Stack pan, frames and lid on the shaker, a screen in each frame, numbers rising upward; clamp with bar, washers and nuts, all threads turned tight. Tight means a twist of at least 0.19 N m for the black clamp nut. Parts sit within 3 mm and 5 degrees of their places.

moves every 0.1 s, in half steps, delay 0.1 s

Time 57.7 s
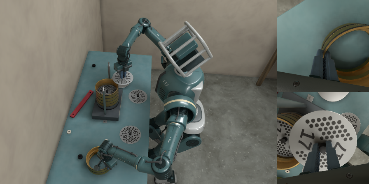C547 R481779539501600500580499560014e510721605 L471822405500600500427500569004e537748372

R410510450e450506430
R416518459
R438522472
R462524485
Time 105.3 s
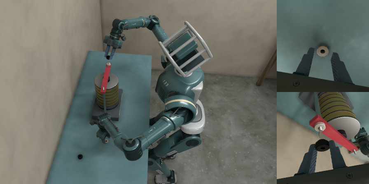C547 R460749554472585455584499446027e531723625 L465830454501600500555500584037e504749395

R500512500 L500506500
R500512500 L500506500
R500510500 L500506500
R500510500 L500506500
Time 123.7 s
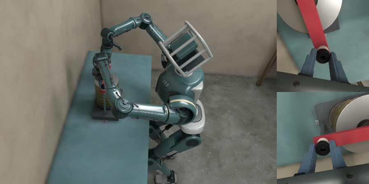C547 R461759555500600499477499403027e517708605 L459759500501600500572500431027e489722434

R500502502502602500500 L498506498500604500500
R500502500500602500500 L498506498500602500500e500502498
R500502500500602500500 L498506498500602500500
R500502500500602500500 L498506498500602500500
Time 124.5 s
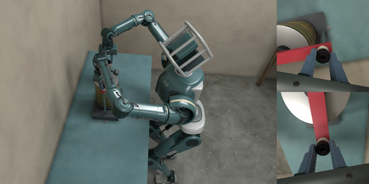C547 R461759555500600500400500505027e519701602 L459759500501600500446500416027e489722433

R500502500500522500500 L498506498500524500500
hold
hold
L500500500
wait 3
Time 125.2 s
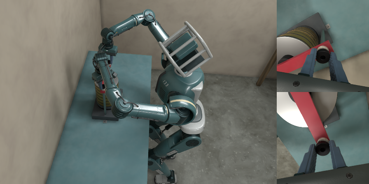C547 R461759555500600500403500523027e520700602 L459759500501600500431500428027e489722433

R500502500500500500510 L500500500500500500510
R500502500500500500509
hold
hold
R500498500500498500500 L500500500500498500500
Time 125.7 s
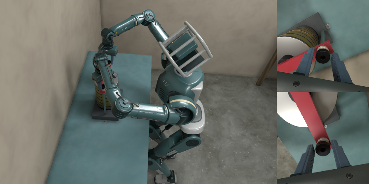C547 R461759555500600500403500523036e520700602 L459759500501600500431500428037e489722433

R500498500500464500500 L498502500500464500500
R500500502500420500500 L498506498500420500500
R500502502500396500500 L500506500500394500500e504488497
R500500500500390500500 L500502500500388500500
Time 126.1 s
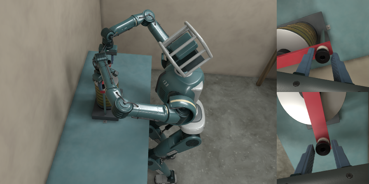C547 R461759555500600500401500486036e519703604 L459759500501600500462500407037e489721433

R500500500500390500500 L500498500500388500500
R500500500500390500500 L500500500500388500500e506484499
R500500500500388500500 L498502500500386500500
R500500500500388500500e495514505 L500500500500386500500
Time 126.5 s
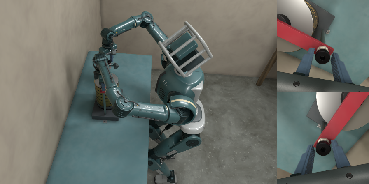C547 R461759555501600500442500419036e517708605 L458759500500600500542500409037e490718433

R500500500500390500500 L500500500500388500500
R498500500500390502500 L500500500500388500500e508480501
R500502500500390500500 L500500500500388500500
R500500502500388500500 L500500500500388500500
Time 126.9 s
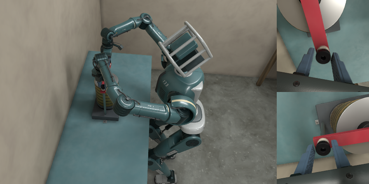C547 R461759555500600500519500402036e516711606 L458760500500600500595500470037e492714433

R500500500500388500500e494512503 L500500500500386500500e508482503
R500500500500390500500 L500500500500386500500
R500500500500390500500 L500498502500388500500e510478503
R500500500500390500500 L500500500500388500500
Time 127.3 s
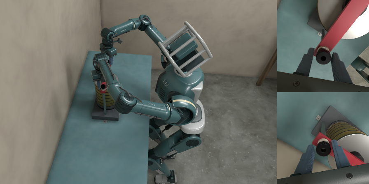C547 R461759555501600500584499446036e514714607 L459760500500600500587500550037e494710433

R500500500500390500500 L500500502500388500500e510478503
R500500500500388500500 L500500500500388500500
R500500500500388500500 L500498500502388500500e513478504
R500502500500390500500e496510501 L500500500502388500500
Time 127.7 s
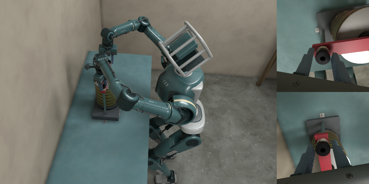C547 R461759555500600500599500514036e513717608 L458759500500600499533501594037e495707434

R500500500500390500500 L500500502500386500500
R500500500500388500500 L500500502500386500500
R500500500500388500500 L500500500500388500500e513478508
R500500500500390500500 L502500500500388500500
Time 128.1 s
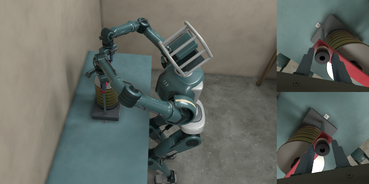C547 R461759555500600500549500587036e512720608 L458759500500600500444500583037e498701436

R500500500500390500500e498508500 L502500500500388500500e518474512
R500502500500392500500 L500500500500390500500
R500500500500424500500 L498498500500424500500
L500500500500468500500
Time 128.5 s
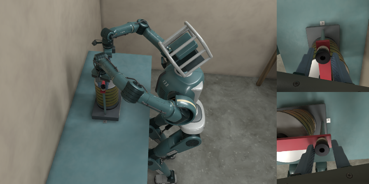C547 R461759555500600500474501597036e512722608 L458759500500600499402500518037e501697438

R500500500500494500500
R500500500500500500464 L500500500500500500464
hold
hold
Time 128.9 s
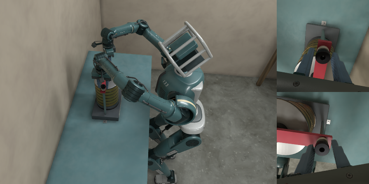C547 R461759555500600500468501595034e512722608 L458759500500600499401500512031e501697438

R498500502
R498500502502504500500 L500500500500504500500
R498500502502538500500 L500500500500538500500e497504494
R498500502500582500500 L500502500500582500500
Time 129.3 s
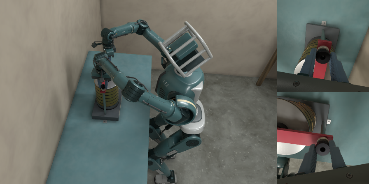C547 R461759555501600500471500596026e511722608 L459759500500600499401501516028e501697438

R498500502500608502500 L498502500500606500500e486522488
R498500502500614500500 L498502500500612500500
R498500502500614500500e506482497 L498502500500612500500
R498500502500614500500 L498502500500614500500e487522490
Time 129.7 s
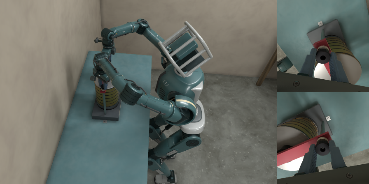C547 R461759555501600500544500590026e512720608 L459759500500600499439501580028e498702436

R498500502500616500500 L498502500500614500500
R499500504500616500500 L498502500500614500500
R499500504500616500500 L498502500500612500500e489522493
R499500504500614500500 L498502500500612500500
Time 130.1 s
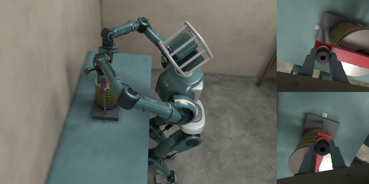C547 R461759555500600499596500528026e513717608 L459759500500600500518500598028e495707434

R501500504500614500500e508482497 L498502500500614500500e492518497
R501500504500616500500 L498502500500614500500
R501500504500616500500 L498502500500614500500
R501500504500614500500 L498502500500612500500e492518497
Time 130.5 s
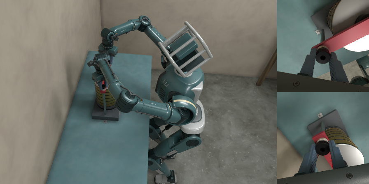C547 R461759555500600499591500457026e514715607 L459759500500600500579500562028e494710433

R500500502500614500500 L498502500500612500500
R500500502500616498500e507478493 L498502500500614500500
R502500502500616498500 L498502500500614500500
R502500502500614500500 L498502500500614500500e494514501
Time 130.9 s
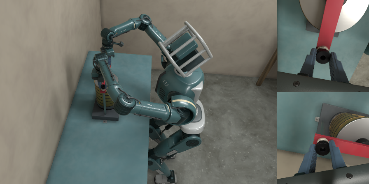C547 R461759555500600500519500402026e516710606 L459759500500600500596500474028e491716433

R502500502500614500500 L498502500500614500500
R502500502500614498500 L498502500500612500500
R502500500500614498500e509478491 L498502500500612500500e496512501
R502500500500614500500 L498502500500614500500
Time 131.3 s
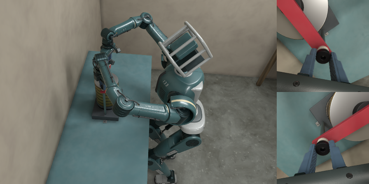C547 R461759555500600500441500419026e518706605 L459759500501600500546500411028e490719433

R502500500500612500500 L500502500500614502500
R502500500500612500500 L500502500500614502500e496512499
R502500500500614500500 L500502498500614500500
R500500500500610500500 L500502498500610500500
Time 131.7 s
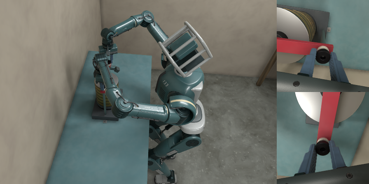C547 R461759555500600500402500479026e519703603 L459759500500600500475500403028e489721433

R500500500500576500500 L500502498498576500500
R500500500500532500500 L500502498498532500500
hold
L500502498500500500500
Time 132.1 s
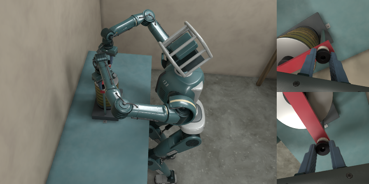C547 R461759555500600500405500533026e520701602 L459759500500600500428500430028e489723433

R500500498500500500510 L500502498500500500510
L500502498498500500509
hold
hold
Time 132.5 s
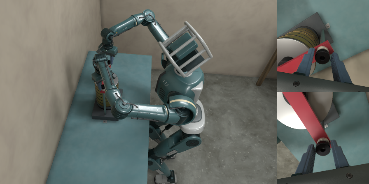C547 R461759555500600500406500533036e520701602 L459760500500600499428500431037e489723433

R500500502500496500500 L500498500500496500500
R500500500500462500500e500502502 L500500500502462500500e504488497
R500502500500420500500 L500500500502418500500
R500500500500394500500 L500500500500394500500
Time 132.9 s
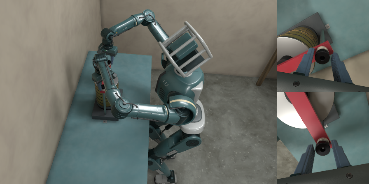C547 R461759555500600500401500514036e519702602 L458760500500600500442500418037e489721433

R500500502500388500500 L500500502500388500500e504486501
R500500500500388500500 L500500502500386500500
R500500500500386500500 L500498500500386500500
R500500500500386500500e493516507 L500500500500386500500e506484499
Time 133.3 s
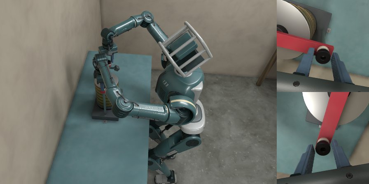C547 R461759555500600500415500447036e518705604 L459760500500600500510500401037e490720433

R498500502500388500500 L498500500500386500500
R500500500500388500500 L500500500500388500500
R500500500500386500500 L500500500500388500500e506482501
R500500500500386500500 L500500500500386500500
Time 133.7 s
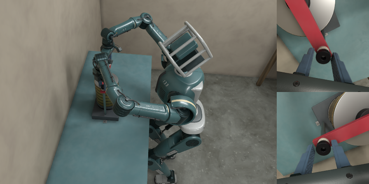C547 R461759555500600500492500400036e516710606 L458760500500600500586500448037e491716433

R500500500500388500500 L502500500500386500500
R500502500500388500500e494512503 L500500500500388500500e508482501
R500500500500386500500 L500500500500388500500
R500500500500386500500 L500498500500386500500e510478503
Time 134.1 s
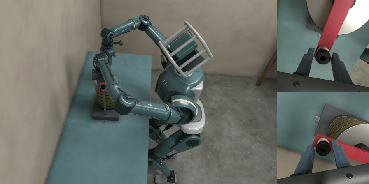C547 R461760555500600500568500427036e515714607 L458760500500600499596500528037e493712433

R500500500500388500500 L500500500500386500500
R500500502500388500500 L500500500500386500500e511480505
R500500500500386500500 L500500502502388500500
R500500500500386500500e496508501 L500498502502388500500e511478505
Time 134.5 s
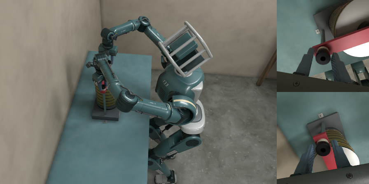C547 R461759555500600500600500501036e513718608 L459760500500600499544501590037e495708434

R500500500500386500500 L500500500500386500500
R500500500500386500500 L500500500500386500500e513476506
R500502500500388500500 L500500500500388500500
R500500500500388500500 L500500500500388500500e515476508
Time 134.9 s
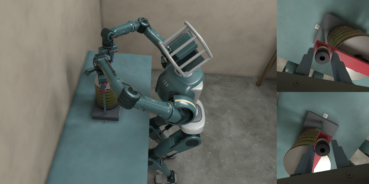C547 R461759555500600500567500574036e513720608 L458760500500600500463500593037e497703435

R500500500500386500500 L500500500500386500500
R500498500500386500500 L500500502500386500500e517474510
R500500500502390500500 L500498502500390500500
R500500500500424500500 L500500500500424500500
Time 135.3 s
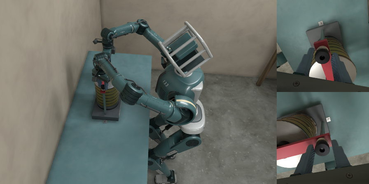C547 R461759555501600500501500600036e512722608 L458760500500600499411501545037e500699437

R500502500500468500500 L500500500500468500500
L500500500
R500500500500500500464 L500500500500500500464
hold
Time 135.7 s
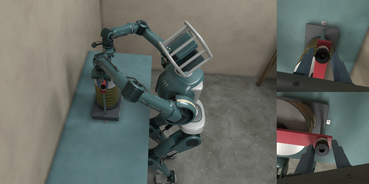C547 R461760555500600500467500594036e511723608 L458760500501600499401501512037e501697438

L500500500
hold
R498500502500504500500 L500500500500504502500
R498500502502538500500e504488499 L500500500500538502500
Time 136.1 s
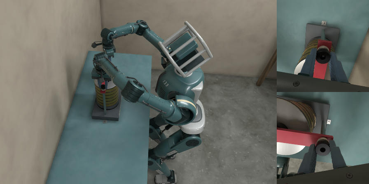C547 R461760555501600499467501594027e511723608 L459760500501600499401501513027e501697438

R498500502502582500500 L500500500500582500500
R498500502500608502500 L498500500500606500500e487522490
R498500502500614502500 L498500500500612500500
R498500502500616500500 L498500500500614500500e487522492
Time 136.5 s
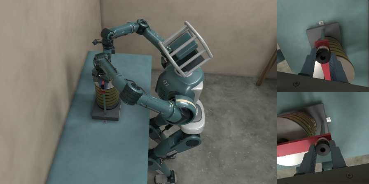C547 R461760555500600500525500597027e512721608 L459760500500600499425501566027e498702436

R498500502500616500500 L498500500500614500500
R498500502500616500500e508480499 L498500500500612500500e487522494
R498500502500616500500 L496500501500612500500
R498500502500616500500 L496500501500612500500e489520495
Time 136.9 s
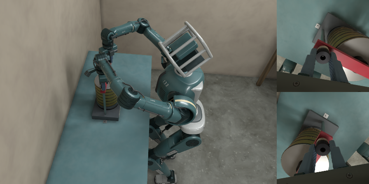C547 R461760555500600500588500547027e513718608 L459760500500600500498500600027e495707434

R500500502500614500500 L496500501500614500500
R500500502500614500500 L496500501500614500500
R500500502500616500500 L496500501500612500500e492518499
R500500502500616500500e508482497 L496500503500612502500
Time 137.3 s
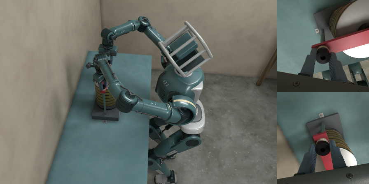C547 R461760555500600500595500467027e514715607 L459760500501600500572500569027e493711433

R500500502500616500500 L496500503500614502500
R500500502500616500500 L498500502500614500500
R500500502500614500500e507480495 L498500502500612500500e494516499
R500500502500614500500 L498500502500612500500
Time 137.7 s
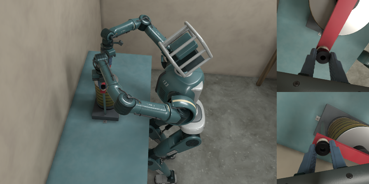C547 R461760555500600500539500408027e515712606 L459760500501600499600499494027e492715433

R500500502500614500500 L498500502500614500500
R500500502500614500500 L498500502500614500500e496514499
R500500502500612500500 L498500502500614500500
R500500500500612500500e509476491 L500500502500614500500
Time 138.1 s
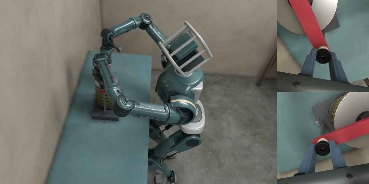C547 R461760555500600500458500409027e517708605 L459760500500600499563499422027e490718433

R500500500500614500500 L500500500500614500500
R500500500500614500500 L500500500500612500500e496510501
R500500500500614500500 L500500500500612500500
R500500500500614500500 L500500500500614500500
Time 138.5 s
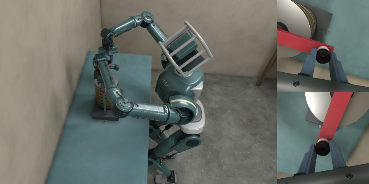C547 R461760555501600500405501470027e518704603 L458760500500600500486500401027e489721433

R500500500500610500500e511476488 L500500500500612500500e496510501
R500500500500576500500 L500500500500576500500
R500500500500532500500 L500500498500532500500
hold
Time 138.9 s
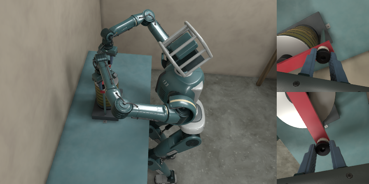C547 R461760555501600500406501533027e520700602 L459760500500600500429500430027e489723433

hold
R500500500500500500510 L500500498500500500510
R500500500500500500509
hold
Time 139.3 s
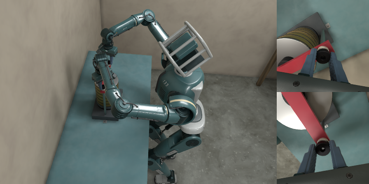C547 R461760555501600500406501534036e520700602 L458760500500600500428500431035e489723433

hold
R500500500500496500500 L500500500500496500500
R500500500500462500500 L500500500500462500500
R500500500500420500500 L500500500500418500500e502492502
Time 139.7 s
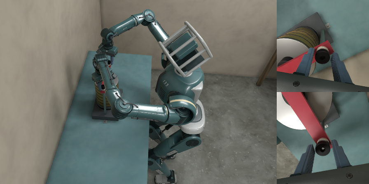C547 R461760555501600500405501530036e520701602 L458760500500600500431500428037e489723433

R500500500500394500500 L500500502500394500500
R500500500500388500500 L500500502500388500500e506484499
R500500500500386500500 L500500500500386500500
R500500500500386500500 L500500500500386500500
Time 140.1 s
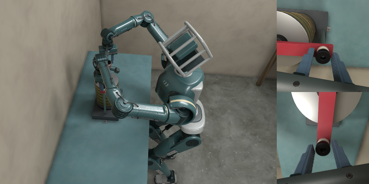C547 R461760555501600500410501456036e518706604 L459760500500600499499499400037e490720433

R500500500500386500500e495514507 L500500500500386500500e506486499
R500500500500388500500 L500500500500386500500
R500500502500388500500 L500498500500386500500e508482499
R500500502500386500500 L500500500502386500500
